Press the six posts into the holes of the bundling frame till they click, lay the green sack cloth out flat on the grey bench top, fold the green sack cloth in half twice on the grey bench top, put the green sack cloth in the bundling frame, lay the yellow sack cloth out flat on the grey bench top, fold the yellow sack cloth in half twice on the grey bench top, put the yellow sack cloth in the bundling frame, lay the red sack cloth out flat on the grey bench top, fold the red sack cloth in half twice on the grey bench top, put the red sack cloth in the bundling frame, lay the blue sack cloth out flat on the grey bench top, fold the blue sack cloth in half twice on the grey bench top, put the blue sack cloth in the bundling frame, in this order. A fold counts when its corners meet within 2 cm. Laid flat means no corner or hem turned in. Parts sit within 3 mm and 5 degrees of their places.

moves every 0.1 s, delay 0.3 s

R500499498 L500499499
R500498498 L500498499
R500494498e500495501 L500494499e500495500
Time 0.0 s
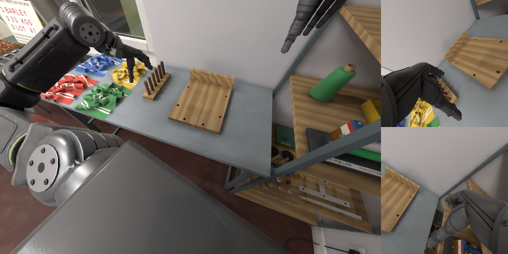C558 R555533319500600500555500583081t513490603i518589604m503590605r489590602l476588586e576487231 L455578355500600500445500417081t513510603i518411604m503410605r489410602l476412586e391562288 E534557

R501489499e500489501 L501488498e500489500
R501482499e500482501 L501481498e500482500
R501477498e500477501 L501476498e500477500
R500471498e499474501 L500470499e500473501
R500467498e499473500 L500467499e501471502
R500468498e499473501 L500468499e500472501
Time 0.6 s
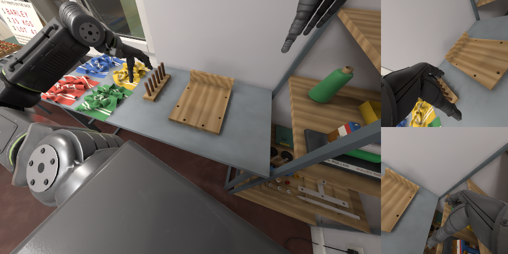C558 R555533319500600500555500583081t513490603i518589604m503590605r489590602l476588586e576486231 L455577355500600500445500417081t513510603i518411604m503410605r489410602l476412586e391561289 E534557

R500469498e499473501 L500469498e500473501
R501471499e500473501 L500471498e500473501
R501471499e499473501 L500471498e500473500
R500473498e500473501 L501473498e500473500
R500473498e500473501 L501473498e500472500
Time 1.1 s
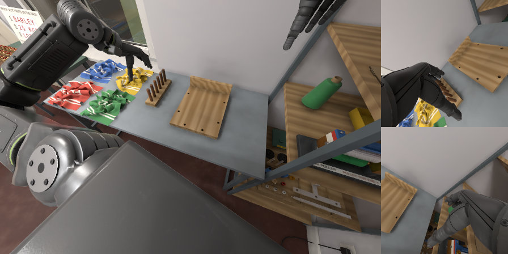C558 R555531319500600500555500583081t513490603i518589604m503590605r489590602l476588586e576486231 L455576355500600500445500417081t513510603i518411604m503410605r489410602l476412586e391561289 E534557

R500472498e500473501 L500472499e500472500
R501473498e499473501 L500472499e500472500
R500472498e499473501 L500472499e500473500
R500472498e499473501 L501472498e500473500
R500472498e500473501 L500472498e500473500
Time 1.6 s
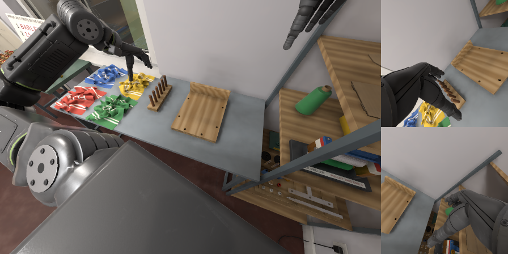C558 R555531319500600500555500583081t513490603i518589604m503590605r489590602l476588586e576485231 L455576355500600500445500417081t513510603i518411604m503410605r489410602l476412586e391560289 E534557

R501473498e500473501 L500472498e500473500
R501474498e500473501 L500473498e500473500
R501473498e499473501 L501473498e500473500
R500472498e499473501 L501472498e500473500
R500472498e499473501 L500472499e500473500
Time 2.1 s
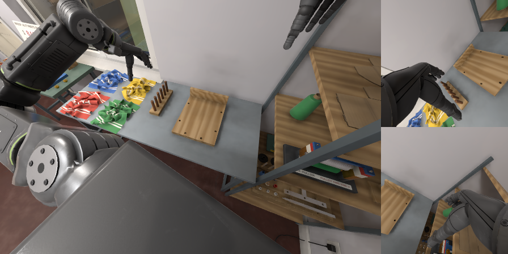C558 R555531319500600500555500583081t513490603i518589604m503590605r489590602l476588586e576485231 L455576355500600500445500417081t513510603i518411604m503410605r489410602l476412586e391560289 E534557

R500472498e500473501 L500472499e500473500
R500475498e500473502 L500474499e500473499
R501479498e500474502 L501478498e499473498
R501485499e500480502 L501484498e499480498
R501491498
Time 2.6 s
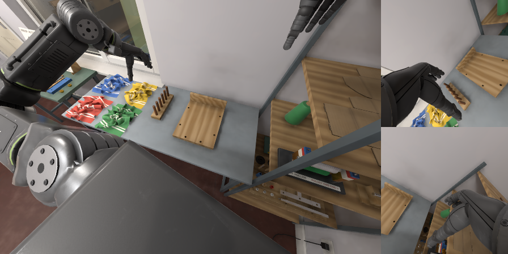C558 R555531319500600500555500583081t513490603i518589604m503590605r489590602l476588586e576485231 L455576355500600500445500417081t513510603i518411604m503410605r489410602l476412586e391560289 E534557

R500496498
hold
hold
B500501501
L500498498 B501505504
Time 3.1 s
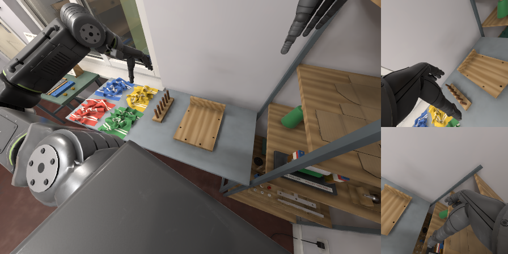C558 R555533319500600500555500583081t513490603i518589604m503590605r489590602l476588586e576487231 L455578355500600500445500417081t513510603i518411604m503410605r489410602l476412586e391562288 E534557

B503512508
B505519513
B507526518
B509532523
B510538526
B511543530
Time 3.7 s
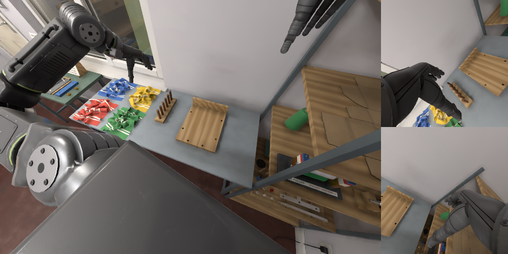C558 R554533319500600500555500583081t513490603i518589604m503590605r489590602l476588586e574487234 L455577355500600500445500417081t513510603i518411604m503410605r489410602l476412586e388562290 E533557

B512547533
B512551537
B513556539
B514559541
B514560542
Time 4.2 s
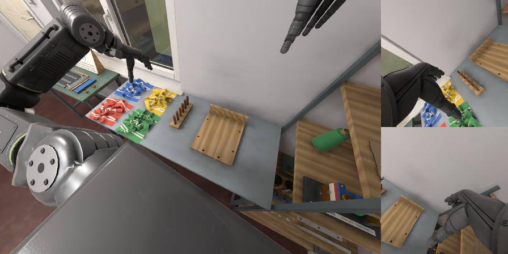C558 R554533319500600500555500583081t513490603i518589604m503590605r489590602l476588586e573487234 L455578355500600500445500417081t513510603i518411604m503410605r489410602l476412586e387562289 E534557

B514561543
B515563544
B515562544
B515561543
B514559541
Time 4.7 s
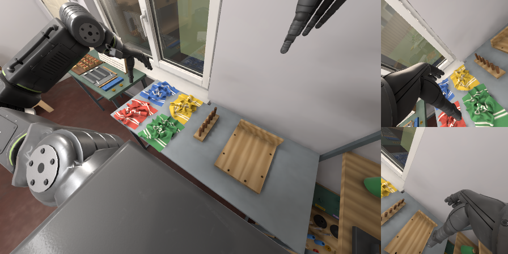C558 R554533319500600500555500583081t513490603i518589604m503590605r489590602l476588586e573486234 L455578355500600500445500417081t513510603i518411604m503410605r489410602l476412586e387562289 E534557

B514557539
B513553537
B512549535
B511545532
B510540528
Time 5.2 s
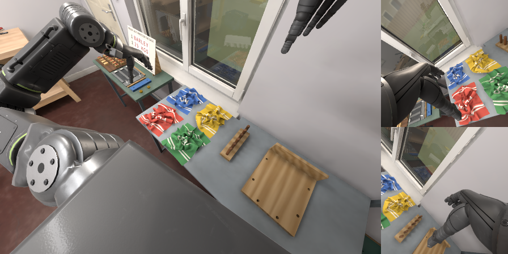C558 R555533319500600500555500583081t513490603i518589604m503590605r489590602l476588586e577486230 L455578354500600500445500417081t513510603i518411604m503410605r489410602l476412586e391562288 E534557

B508534524
B507528519
B506521515
B504514510
B502508506
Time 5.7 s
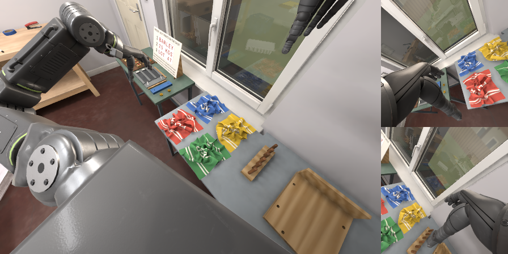C558 R555533319500600500555500583081t513490603i518589604m503590605r489590602l476588586e576486231 L455578354500600500445500417081t513510603i518411604m503410605r489410602l476412586e390562288 E534557

hold
hold
hold
hold
hold
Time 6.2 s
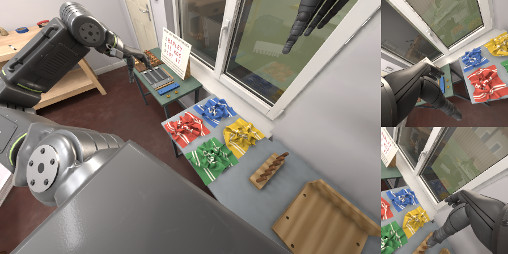C558 R555533319500600500555500583081t513490603i518589604m503590605r489590602l476588586e577486230 L455578354500600500445500417081t513510603i518411604m503410605r489410602l476412586e391562288 E534557

E498500
E481503
E452508
E419513
E397516
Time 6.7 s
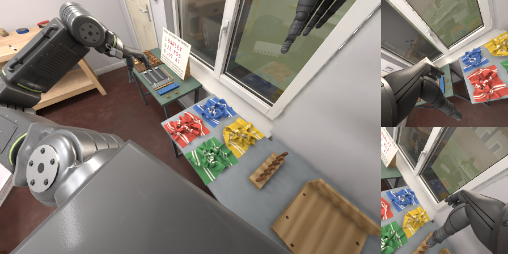C558 R554533319500600500555500584081t513490603i518589604m503590605r489590602l476588586e576487231 L454578354500600500445500416081t513510603i518411604m503410605r489410602l476412586e391562288 E533557

E394516
E412513
E445508
hold
hold
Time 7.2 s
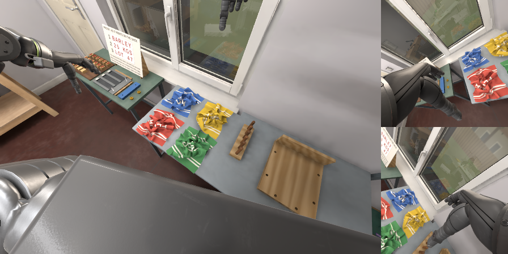C562 R510531333500600500514500599081t513490603i518589604m503590605r489590602l476588586e568485263 L405576323500600500486500401081t513510603i518411604m503410605r489410602l476412586e375560235 E508561

hold
hold
hold
hold
hold
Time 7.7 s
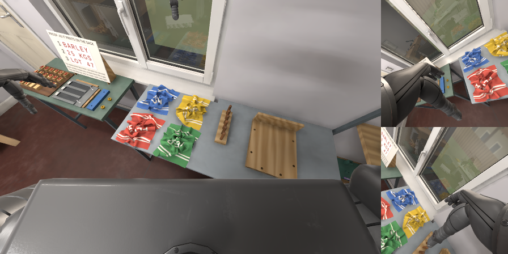C563 R495531334500600500500500600081t513490603i518589604m503590605r489590602l476588586e562485272 L393576308500600500500500400081t513510603i518411604m503410605r489410602l476412586e376560218 E500562

L498505497
L491517493500498501500
L481536487500497502500e508519477
L475557479501496503500e516533467
L476578471501496504500e524543459
L486596465e535553453
L505608461501501502500e546560453
L530611463503504501500e558564456
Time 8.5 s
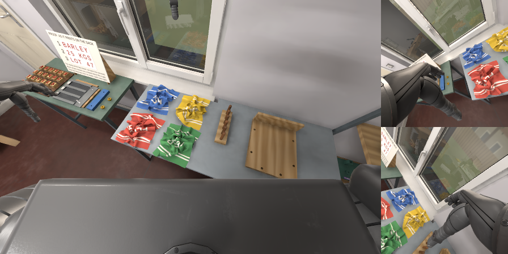C563 R495531334500600500500500600081t513490603i518589604m503590605r489590602l476588586e562485272 L386589304498600500503500400081t513510603i518411604m503410605r489410602l476412586e380569208 E500562

L557606470505507499500e567564463
L578591481508510498500e572560471
L591571493511511497500e572552481
L591550502512511496500e566542488
L581530507512509496500e555531494
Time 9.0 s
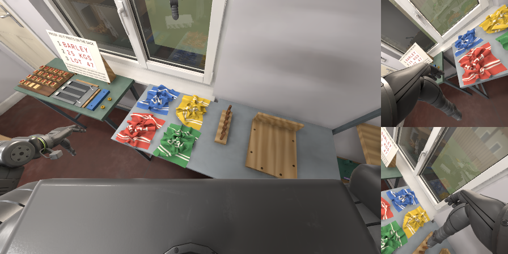C563 R495531334500600500500500600081t513490603i518589604m503590605r489590602l476588586e562485272 L390630291496600503501503400081t513510603i518411604m503410605r489410602l476412586e398589193 E500562

L561516507509507497500e540520498
L536506505506504498500
hold
L505500500
hold
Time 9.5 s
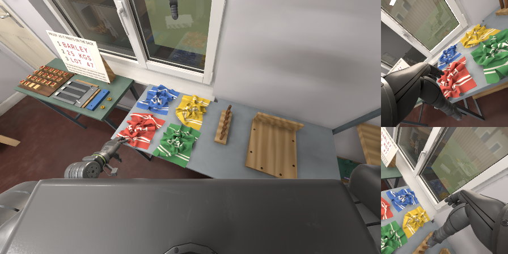C563 R495531334500600500500500600081t513490603i518589604m503590605r489590602l476588586e561485272 L426651292502598519487519403081t513510603i518411604m503410605r489410602l476412586e425608187 E500562

hold
hold
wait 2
L501499498
L501498498
hold
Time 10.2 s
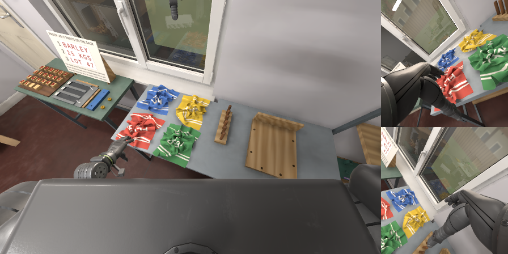C563 R495531334500600500500500600081t513490603i518589604m503590605r489590602l476588586e562485272 L428652292503598521487521403081t513510603i518411604m503410605r489410602l476412586e426608187 E500562

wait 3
Lr500501500
Li501500500m501500500r500517501l501507503
Li502500500r501544489l503531505
Lm502500500r502553464l506551489
Lr502536457l505546464
Ll505522461
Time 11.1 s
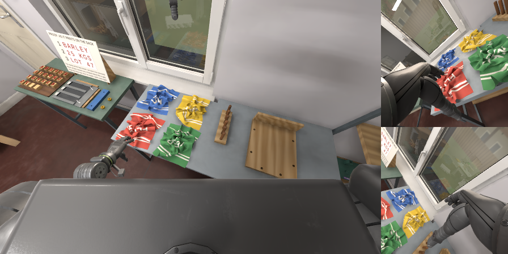C563 R495531334500600500500500600081t513490603i518589604m503590605r489590602l476588586e562485272 L428651292503598521487521403081t513510603i518411604m504410605r489414603l477414587e426608187 E500562

Ll501503476
Ll499498493
Lr500500496l500500497
Rr500499500
Ri501500500m501500500r500483501l501493503
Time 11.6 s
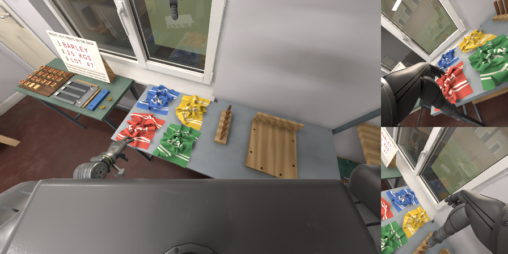C563 R495531334500600500500500600081t513490603i518589604m503590605r489590602l476588586e562485272 L428651292503598521487521403081t513511603i520411604m505410605r492467559l482467552e426608187 E500562

Ri502500500r501456489l503469505
Rm502500500r502447464l506449488
Rr502465455l505455464
Rr501488466l505478461
hold
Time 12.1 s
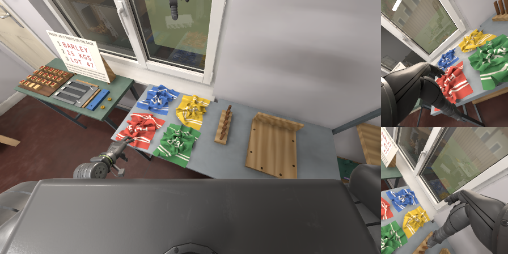C563 R495531334500600500500500600081t513490603i519589604m504590605r490546590l477555590e562485272 L428651292503598521487521403081t513511603i520411604m505410605r492467556l482467550e426608187 E500562

Rr500500496
Rl500500498
R500501498500500501500l500500499
R495506498498499504500l500500499
R488513497495498508500
R480520495492497514500
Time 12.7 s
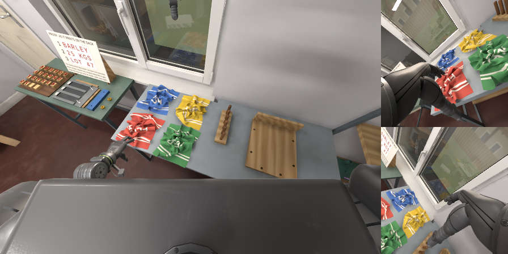C563 R495531334500600500500500600081t513489603i520589604m505590605r491534556l482533551e562485272 L428651292503598521487521403081t513511603i520411604m505410605r492467556l482467550e426608187 E500562

R472526493489497519500
R464531489485497525500e510523529
R458533484481498531500e512531535
R453532478477499537500e515538539
R451527473471501542500e517545541
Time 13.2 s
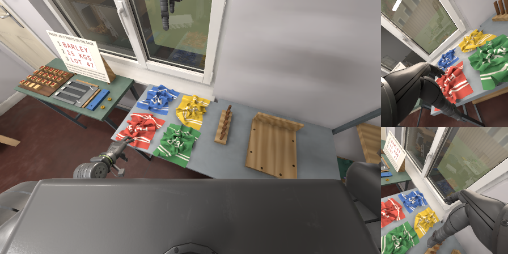C563 R488537332487599492497508600081t513489603i520589604m505590605r492534556l482533550e563488277 L428651292503598521487521403081t513511603i520411604m505410605r492467556l482467550e426608187 E500562

R451519470466504546500e518553541
R455508470460507549500e520562540
R461497473454510552500e521570537
R472486481448513554500e523578533
R486478492442516555500e524584526
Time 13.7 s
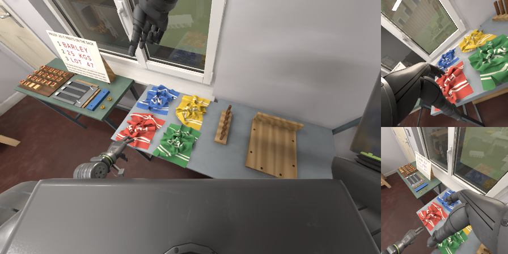C563 R465549321437565458483541590081t513489603i520589604m505590605r492534556l482533550e569508296 L428651292503598521487521403081t513511603i520411604m505410605r492467556l482467550e426608187 E500562

R501476505436518553500e522593519
R514484518429519549500
R524498530424517545500
R533514539421516543500
R542531546420516541500
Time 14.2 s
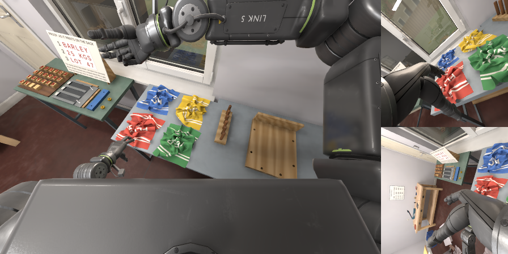C563 R455540317413468463452574548081t513489603i520589604m505590605r492534556l482533550e578541306 L428651292503598521487521403081t513511603i520411604m505410605r492467556l482467550e426608187 E500562

R550548549419517540500e514596469
R556565546420518539500e514589459
R561581540422519539500e513582451
R563594530425521538500e512575443
R564604517429523536500
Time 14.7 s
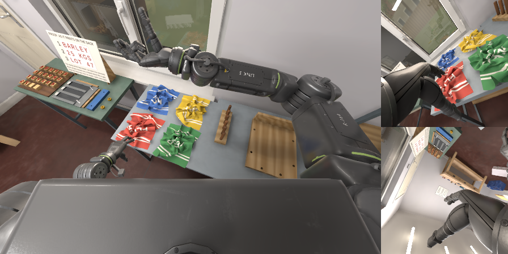C563 R471548337450430551415550485081t513489603i520589604m505590605r492534556l482533550e584580298 L428651292503598521487521403081t513511603i520411604m505410605r492467556l482467550e426608187 E500562

R568611507430526534500
R579617502429530534500e517544432
R590617495428533533500e521531434
R593613485431534531500e524521437
R588601471436534529500e524511442
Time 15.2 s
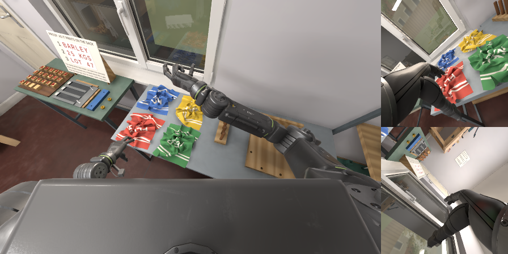C563 R499591350496505600401484497081t513489603i520589604m505590605r492534556l482533550e591606273 L428651292503598521487521403081t513511603i520411604m505410605r492467556l482467550e426608187 E500562

R578587460443532526500e522505448
R566571454450530522500e519500454
R555556453457526518500e516498461
R544541457464522515500e514496468
R535529464472518512500e512495476
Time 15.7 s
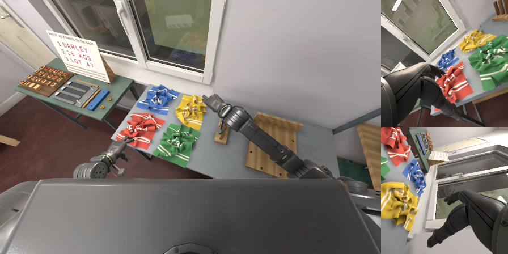C563 R535636340512586550428473564081t513489603i520589604m505590605r492534556l482533550e600611250 L428651292503598521487521403081t513511603i520411604m505410605r492467556l482467550e426608187 E500562

R527519473479514509500e509495483
R519511482486510506500
R511506490491506503500
hold
hold
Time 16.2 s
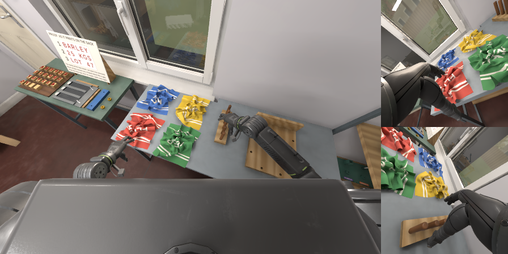C563 R550651324502600508451494587081t513489603i520589604m505590605r492534556l482533550e605609240 L428651292503598521487521403081t513511603i520411604m505410605r492467556l482467550e426608187 E500562

hold
R497508500t500501500i500496501m500498500
R494517500t500507501i500490501m500493500
R493528501t500511501i500486501m500488500
R494533501t500515501i500488500m500488500
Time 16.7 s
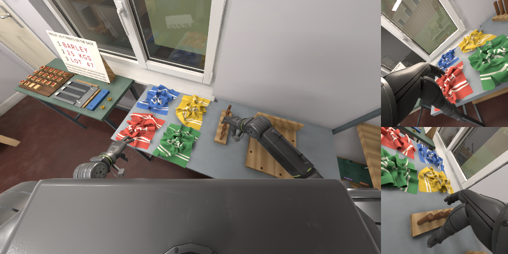C563 R553653321500600500456500590081t513489603i520589604m505590605r492534556l482533550e605609239 L428651292503598521487521403081t513511603i520411604m505410605r492467556l482467550e426608187 E500562

R496532501501500499500t500513500i500489500m500488500
R498527500t500512500i500489500m500488500
R499517499i500490500m500488500 L500500499
Rt500506500i500495500m500495500
Rt500504500i500497500m500495500
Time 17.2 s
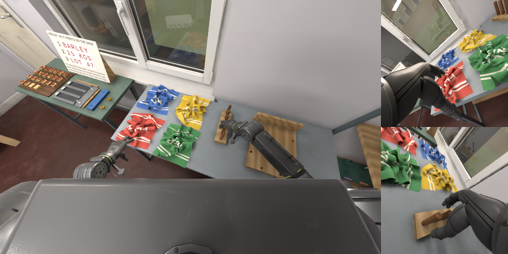C563 R551663322500600500456500590056t513505605i520572605m505575605r492534556l482533550e601612239 L428651292503598521487521403081t513511603i520411604m505410605r492467556l482467550e426608187 E500562

Rt500504500
Rt500502500i500498500m500498500
Rt500510499i500495499m500495499r500500498l500500498
Rt500504500i500494500m500495500r500500499l501500500
Rt500504500m500495500
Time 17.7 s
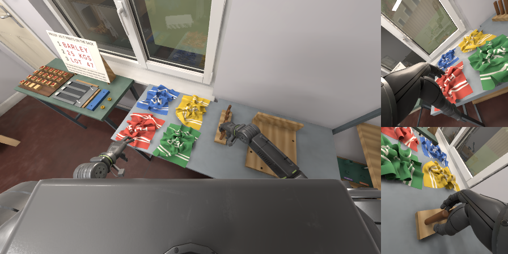C563 R551668322501600500456500590035t513515605i520562606m505563605r492534556l482533550e600613238 L428651292503598521487521403081t513511603i520411604m505410605r492467556l482467550e426608187 E500562

Rt500503500i500496500m500496500r500500501l500500501
Ri500495500m500495500
Rt500504500i500495500m500495500
Rt500504500i500495500m500495500
Ri500495500m500495500
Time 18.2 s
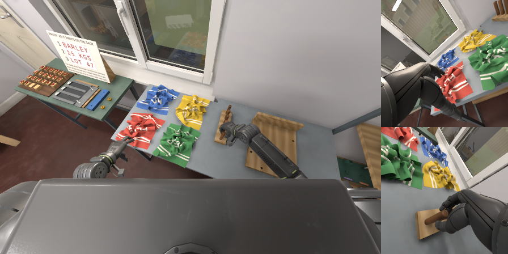C563 R551668322501600500456500590021t513522604i520554605m505556605r492534555l482533550e600613238 L428651292503598521487521403081t513511603i520411604m505410605r492467556l482467550e426608187 E500562

Rt500499500i500499500m500495500
Rm500495500
Rm500495500
Rt500507499i500496499m500499499
Rt501513497i499493498m500498498r500500498l501500498
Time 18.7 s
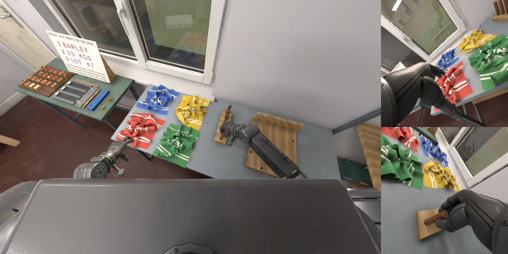C563 R551668322501600500456500590015t513523605i520551606m505549606r492534556l482533550e600613238 L428651292503598521487521403081t513511603i520411604m505410605r492467556l482467550e426608187 E500562

Rt500510498i500496499m500500499
Rt501509498i499495499m500497499r500500497
R500493499t501510497i499494498m499496498l501500498
R500480499m499495497r500500498
R508470499500501500500r500500498l500500498
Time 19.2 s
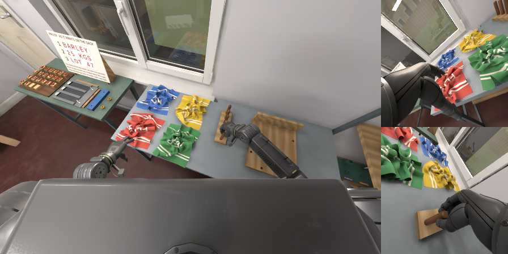C563 R551668322501600500456500590012t512525604i520550606m506549605r492534554l482533548e600613238 L428651292503598521487521403081t513511603i520411604m505410605r492467556l482467550e426608187 E500562

R522466499500503500500m500496498r500500498l500500498
R540473498500506501500t502511497i498493498r500500498
R557484498500508501500t502512496i498492497r500500498l500500498
R567493498500509500500t502514496i498491497m500495498r500500498
R572498498499510500500t502512497i499492497m500496499r500501498l500501498
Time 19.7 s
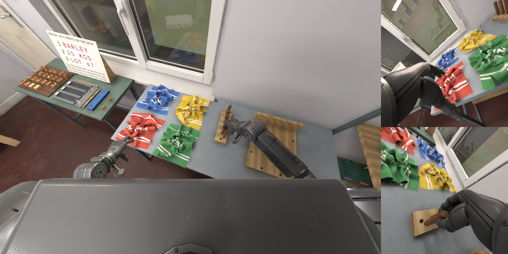C563 R557658321500600500459500591011t512525604i520550606m505548604r492533551l482533546e606609237 L428651292503598521487521403081t513511603i520411604m505410605r492467556l482467550e426608187 E500562

R573499498500510500500t501510498m500497499
R574499498500510500500t502512497m500496498
R573499497500510499500t502511497r500501499l500501499
R573499497500510499500t502512496
R573500497500511499500t502514495i498492497
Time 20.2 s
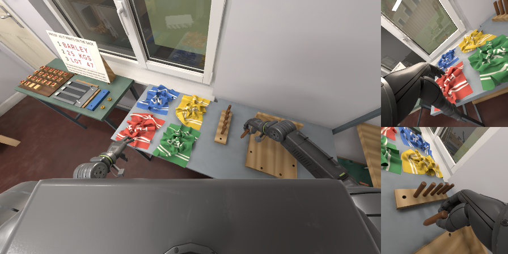C563 R586656321499600500472500596011t512525604i521549605m505548605r492534548l482534543e619594231 L428651292503598521487521403081t513511603i520411604m505410605r492467556l482467550e426608187 E500562

R574500497500511499500t502515495i498491497m500495498r499501499e513473499
R574499498500511499500e510478502
R574499498500510499500t502514496e507483504
R573499497500510500500r500501500e504491505
R573499497500510500500
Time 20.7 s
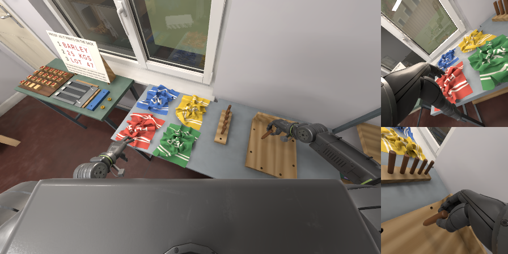C563 R617656320500600500486500599010t512526604i521549606m506548605r491536547l482535543e626581230 L428651292503598521487521403081t513511603i520411604m505410605r492467556l482467550e425608187 E500562

R572499497500511499500
R571500497500510499500
R563500497500509499500
R551500498500507499500
R534500499499505499500
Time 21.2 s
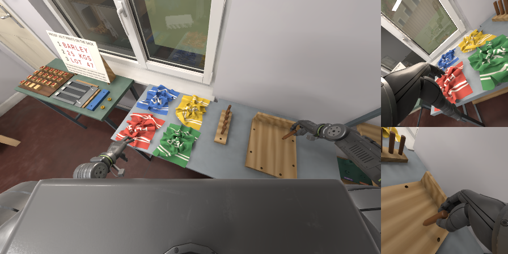C563 R648656319499600500501500600010t512526604i521549606m506548605r491536547l482535543e625581233 L428651292503598521487521403081t513511603i520411604m505410605r492467556l482467550e425608187 E500562

R518500499499503499500t503514496i497490496
hold
Rt503512496i497491496m499496498
Rt503510497i498492497m499497499
hold
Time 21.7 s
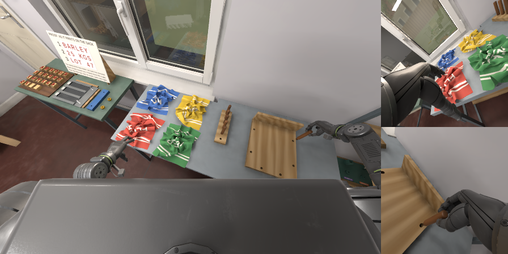C563 R662656318499600500508500600011t513526604i521549606m506548605r491536547l482535543e623585238 L428651292503598521487521403081t513511603i520411604m505410605r492467556l482467550e425608187 E500562

Rm500498499
Rt502510497
R498499500
R497498499
hold
